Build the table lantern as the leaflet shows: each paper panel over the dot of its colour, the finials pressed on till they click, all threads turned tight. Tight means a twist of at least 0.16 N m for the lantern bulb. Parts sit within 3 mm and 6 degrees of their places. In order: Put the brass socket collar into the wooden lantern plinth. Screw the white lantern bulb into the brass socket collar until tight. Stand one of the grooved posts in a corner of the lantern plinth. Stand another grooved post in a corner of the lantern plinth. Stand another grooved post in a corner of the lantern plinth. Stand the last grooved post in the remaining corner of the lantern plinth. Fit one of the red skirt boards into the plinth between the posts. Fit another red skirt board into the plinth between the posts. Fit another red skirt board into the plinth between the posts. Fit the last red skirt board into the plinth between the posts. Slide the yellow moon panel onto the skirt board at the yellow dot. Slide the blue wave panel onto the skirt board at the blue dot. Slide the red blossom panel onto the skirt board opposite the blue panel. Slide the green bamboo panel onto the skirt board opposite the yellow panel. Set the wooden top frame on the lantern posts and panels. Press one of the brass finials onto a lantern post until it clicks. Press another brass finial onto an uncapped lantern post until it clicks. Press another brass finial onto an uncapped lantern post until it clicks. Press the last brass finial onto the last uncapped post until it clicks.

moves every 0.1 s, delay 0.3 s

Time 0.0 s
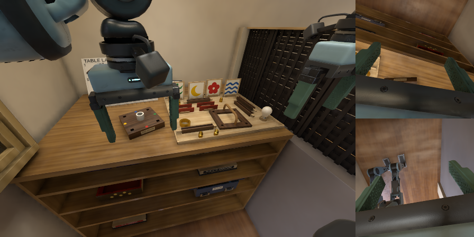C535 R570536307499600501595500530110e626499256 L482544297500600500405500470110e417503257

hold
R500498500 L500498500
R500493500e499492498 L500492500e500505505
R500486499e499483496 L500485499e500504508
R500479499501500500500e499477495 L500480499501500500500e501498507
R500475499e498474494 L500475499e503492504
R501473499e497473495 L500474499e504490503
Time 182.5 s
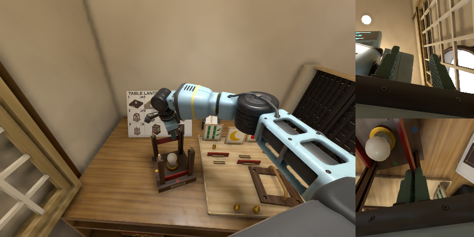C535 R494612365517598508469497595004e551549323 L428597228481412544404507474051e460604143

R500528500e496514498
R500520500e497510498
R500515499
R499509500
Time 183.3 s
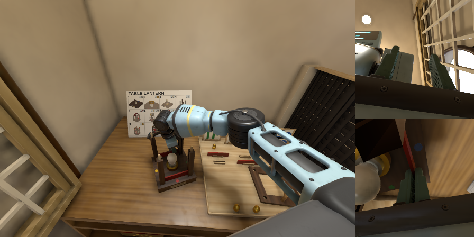C535 R494634365517598509469497595004e548560322 L428597228481412544404507474051e460604143

R500500500500500500512
hold
hold
hold
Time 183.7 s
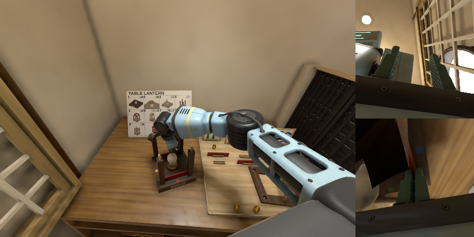C535 R494636365517598509469497595004e548561321 L428597228481412544404507474051e460604143

hold
hold
R500490500
R500480500
R500469500
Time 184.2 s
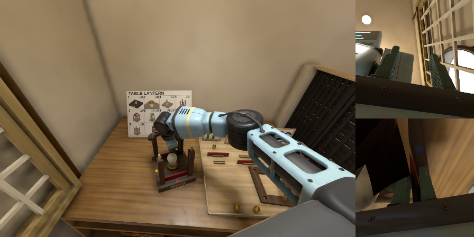C535 R494636365517598509469497595016e547561321 L428597228481412544404507474051e460604143

R500464500
R500455501
R501450500e505472501
R503447500e506469501
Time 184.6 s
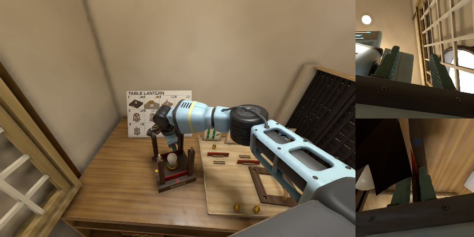C535 R494626364517598509469497595016e549557322 L428597228481412544404507474051e460604143

R506447500500501500503e507471500
R510449500499502500500
R516448502500503500500
R527460502499504499503
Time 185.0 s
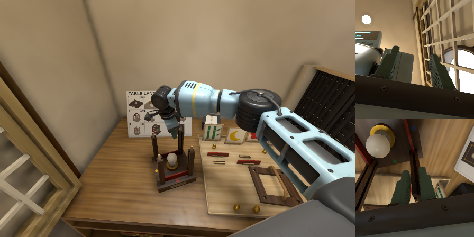C535 R495604365517598509469497595016e552546323 L428597228481412544404507474051e460604143

R536475502499505499505
R541501502499506500500
R542524502500507500500e537509498
R542536502499507500500e536513497
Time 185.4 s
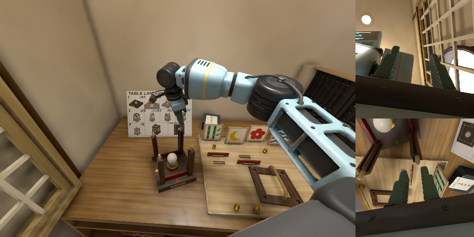C535 R504585365518598507474497596024e558536322 L428597228481412544404507474051e461604143

R541535502499506500500
R542535502499506499500
R542535502500506499503
R541536502500506500500
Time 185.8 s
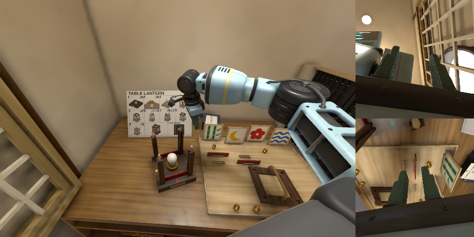C535 R522595366518598505483498599024e574539321 L428597228481412544404507474051e460604143

R541536502500506500500
R542535501499506500500
R541535501499506500500e522511490
R539533502500506500500
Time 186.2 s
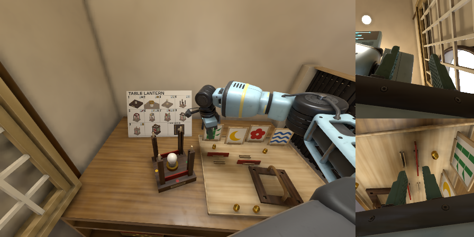C535 R540610367519598503492499600027e587546319 L428597228481412544404507474051e460604143

R535529502500506499500
R528524501500504499500
R520516501500503500500
R510508500
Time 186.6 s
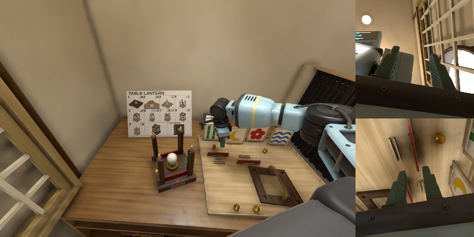C535 R557625368519598500501500600027e597552314 L428597228481412544404507474051e460604143

hold
R500500500
R500500500
R500501500
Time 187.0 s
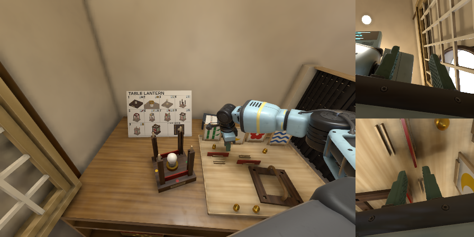C535 R564631368520598499505500600027e600555312 L428597228481412544404507474051e460604143

R497507500
R495514501
R496520501
R497522501
R499521500
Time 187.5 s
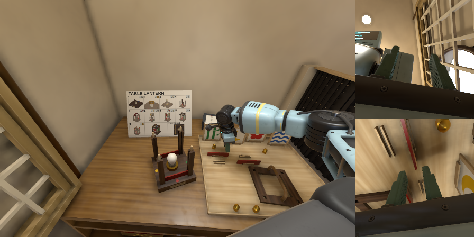C535 R563633368520598499505500600027e600556313 L428597228481412544404507474051e460604143

R499517500
R500510500
hold
hold
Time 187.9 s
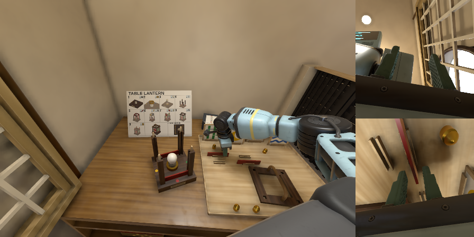C535 R563642368520598499505500600027e597560313 L428597228481412544404507474051e460604143

R500500499500500500473
hold
R500500500
hold
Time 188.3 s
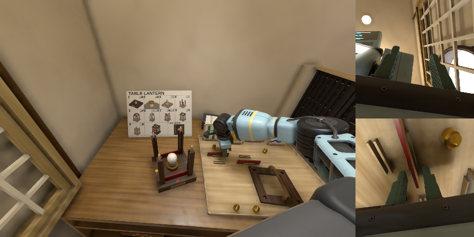C535 R562643368520598499505500600024e596562314 L428597228481412544404507474051e460604143

hold
hold
R500491500
R499482500e503488500
R496474499500503500500
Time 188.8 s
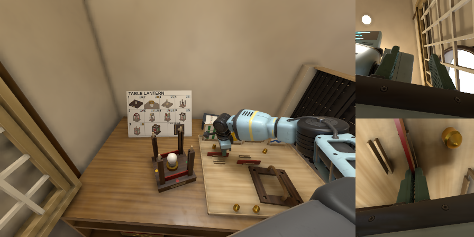C535 R562644368520598499505500600004e597562314 L428597228481412544404507474051e460604143

R492470496500506500500
R484469492500511500500
R477469489500516500500
R473469487500518500500
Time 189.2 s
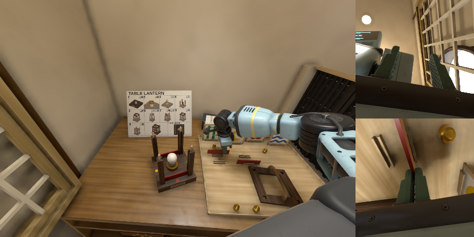C535 R562637368520598499507500600004e597558314 L428597228481412544404507474051e460604143

R472468488500518500500
R472469487499518500500e489486506
R472469487500518500500
R473469487500518500500
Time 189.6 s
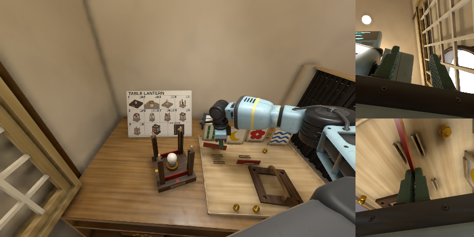C535 R553623364519598495528499596004e596553315 L428597228481412544404507474051e460604143

R472468488500518500500
R472469488500518500500
R472469487500518500500
R473469487500518501500
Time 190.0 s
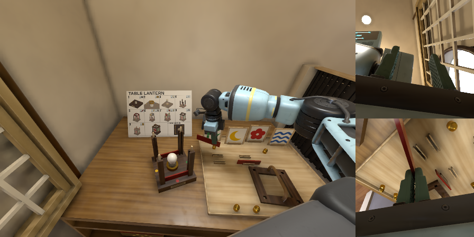C535 R541610358517598490552500585004e592547317 L428597228481412544404507474051e460604143

R472469488500518501500e486484503
R472469488500518500500
R472471488500519500500
R472481487500518500500
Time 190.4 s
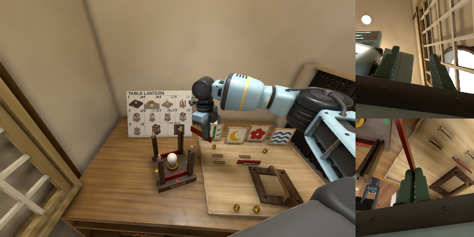C535 R529596352513598486573500568004e586543319 L428597228481412544404507474051e460604143

R474492488500517500500
R478503491500514501500
R484510494500510501500
R492509496500506501500
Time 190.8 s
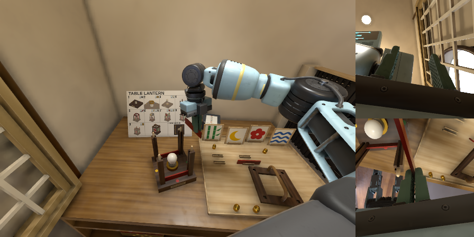C535 R517584347508598483589500546004e579537320 L428597228481412544404507474051e460604143

hold
hold
R500500500
R500501500
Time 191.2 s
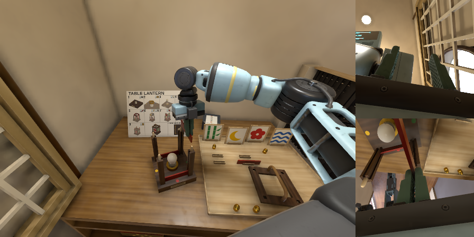C535 R510587344505598481595501531004e576538321 L428597228481412544404507474051e460604143

R500505501503499500500
R500510501505499500500
R500512501e503501500
R500512500e502502500
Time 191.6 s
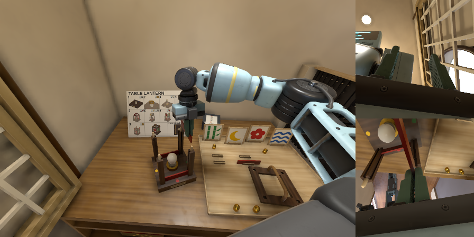C535 R510587344504598482595501530004e576538321 L428597228481412544404507474051e460604143

R500512500e501504500
R500511500
R500507500
hold
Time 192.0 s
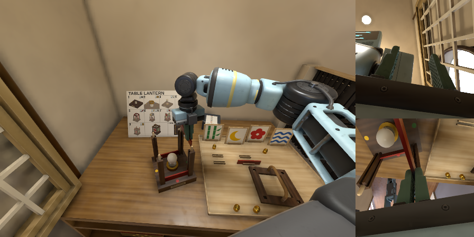C535 R510592344505599486595500531004e577539321 L428597228481412544404507474051e460604142

hold
R500500500
R500502500500500501500
R500505500
R500506500
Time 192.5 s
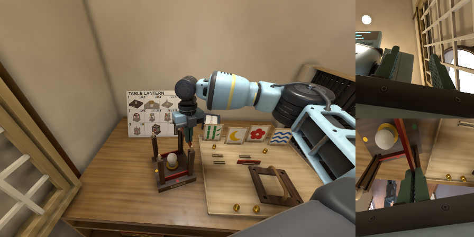C535 R509595344505599486595500531004e577540321 L428597228481412544404507474051e460604143

R500505499
R500505499
R500505500
hold
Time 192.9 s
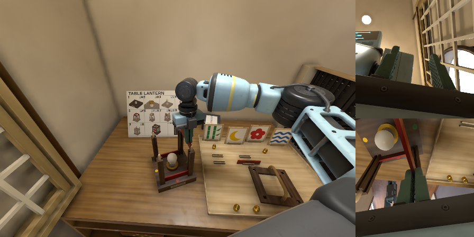C535 R509597344504599486595501531004e577541321 L428597228481412544404507474051e460604143

R500501500
hold
hold
R500508501497500499500
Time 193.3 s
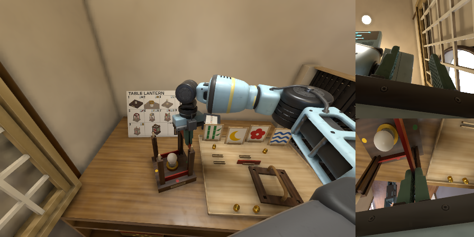C535 R509598344504599486595501531004e578542321 L428597228481412544404507474051e460604143

R500516502495500497500
R500524501
R499529500500500498500
R500534500
R500536500e497515500
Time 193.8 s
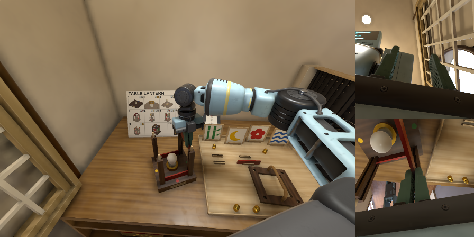C535 R509603344506598481595500531004e576544322 L428597228481412544404507474051e460604143

R500538500e497515500
R499538500e496516500
R499534499
R500527500
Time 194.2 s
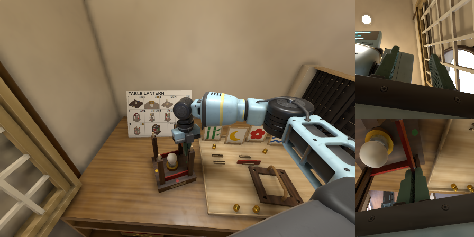C535 R509618344508598482595498531004e574551322 L428597228481412544404507474051e460604143

R501520500
R500515500
R500510500
R500509500
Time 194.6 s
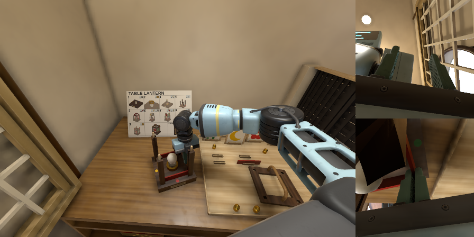C535 R509631344507598482595498531004e572557322 L428597228481412544404507474051e460604143

R500505500
hold
hold
R500500500500500500512
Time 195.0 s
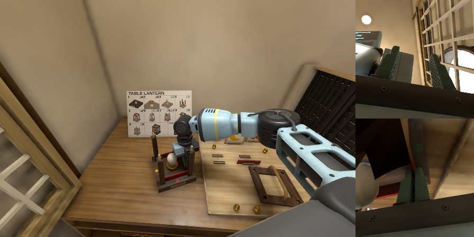C535 R509636344507598482595498531004e571560322 L428597228481412544404507474051e460604143

hold
hold
hold
hold
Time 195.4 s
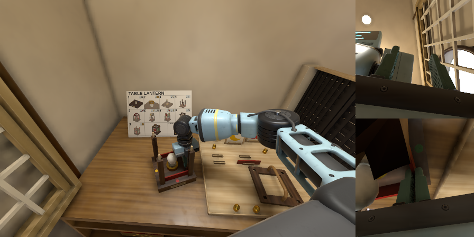C535 R509636344507598482595498531012e571561322 L428597228481412544404507474051e460604143

hold
R500490500
R500480500
R500469501
R501465501500501500503e505481501
R506466505500504500500e508481500
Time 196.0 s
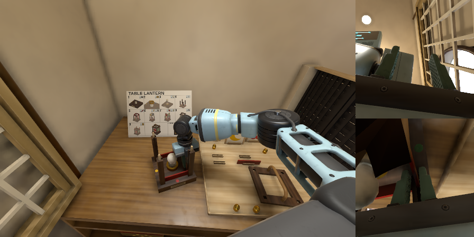C535 R509634344508598482595498531016e572560322 L428597228481412544404507474051e460604143

R513474509499509500500e512486498
R521482516500518500500
R528490521500525500505
R532499522500528500500
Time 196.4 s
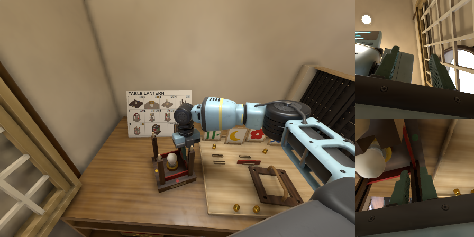C535 R510620345507598482596498528019e574553322 L428597228481412544404507474051e460604143

R534504521500529500500
R536508519501530500500
R537510516501529500500
R537511513501529500500e526501489
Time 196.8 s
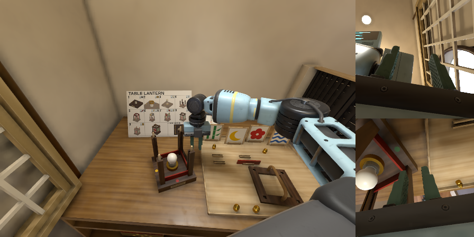C535 R521616353500598480600499496024e583551320 L428597228481412544404507474051e460604143

R537510511500529500503
R537510508500529500500
R538511504501530500500
R538511501501530500500
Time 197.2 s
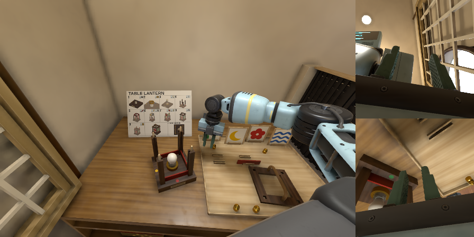C535 R537620360492598483588499453024e594553316 L428597228481412544404507474051e460604143

R539510499501529500500
R540510496500529500500
R541511493500529500500e529498476
R540510491501528500500
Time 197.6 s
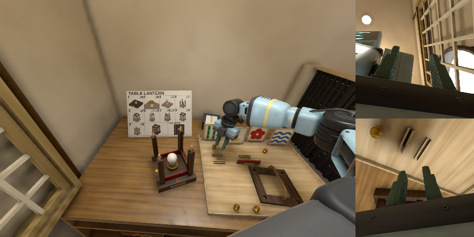C535 R554624363485598488559499419027e606554309 L428597228481412544404507474051e460604143

R538509489501527500500
R531508490500522500500
R523506492500516500500
R512503496500509500500
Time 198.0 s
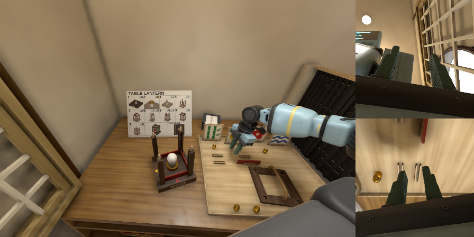C535 R571628360481598496520500402027e619554298 L428597228481412544404507474051e460604142

hold
hold
R502507499
R504515498500499500500
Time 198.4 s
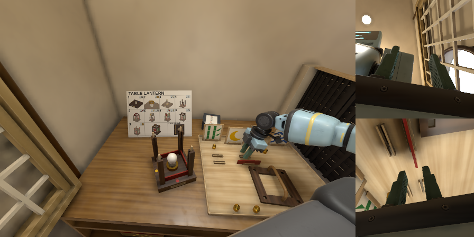C535 R581631357480598501494500400027e625554291 L428597228481412544404507474051e460604143

R504521498
R502522499
R501521499
R500518499
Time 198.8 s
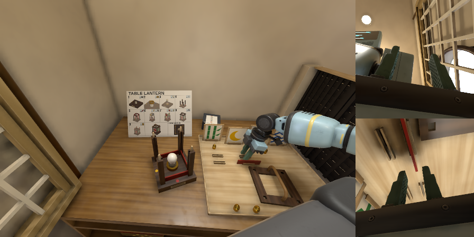C535 R582634356480598501494500400027e625555291 L428597228481412544404507474051e460604143

R500510500
hold
hold
R500500500500500500473
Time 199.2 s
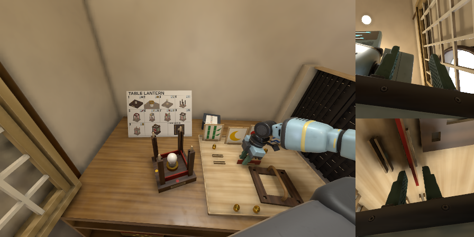C535 R583643356480598501495500400027e624558292 L428597228481412544404507474051e460604142

hold
hold
hold
hold
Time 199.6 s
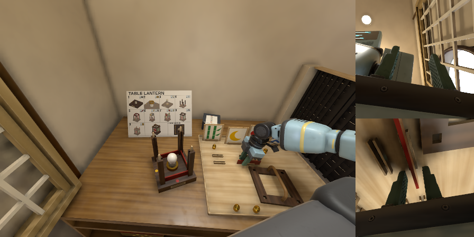C535 R583644356480598501495500400021e624558292 L428597228481412544404507474051e460604143

hold
R500491500
R499481500
R494473499500497500500
R487471497500493500500
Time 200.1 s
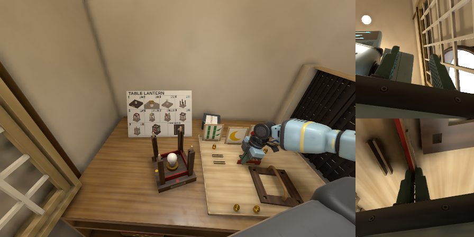C535 R583644356480598501495500400004e624558292 L428597228481412544404507474051e460604143

R476470495500487500500e498490504
R467471493499482500500e493490509
R461469492499480500500
R459468491500479501500
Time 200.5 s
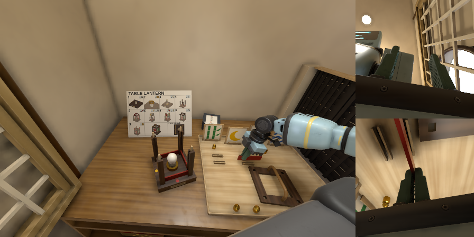C535 R580633355480598501499501400004e625555291 L428597228481412544404507474051e460604143

R459469491500478501500
R460468491499478500500
R459467492499478500500
R459468491500478500500e478487520
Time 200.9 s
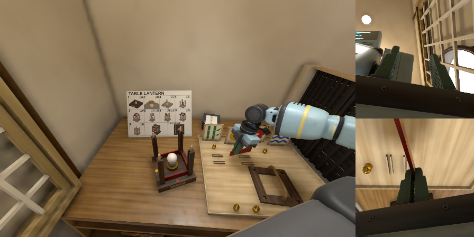C535 R564620352481598495528501404004e621552296 L428597228481412544404507474051e460604143

R459468491500479500500
R460468491500479500500
R460468492500478501500
R459468492500478501500
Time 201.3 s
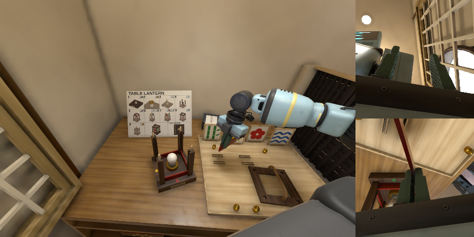C535 R547606348484598489558500418004e613548304 L428597228481412544404507474051e460604143

R459470491499478500500
R459473492500478500500e463485517
R458481491500478500500e462487515
R458489491500478500500e460492513
